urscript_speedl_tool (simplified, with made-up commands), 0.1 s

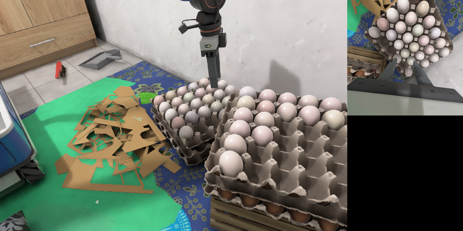R 113 411 681, 12 99 -3, 29 0 96, 57. Camera 678, -6 64 77, 100 9 0

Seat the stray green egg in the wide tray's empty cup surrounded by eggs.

halt
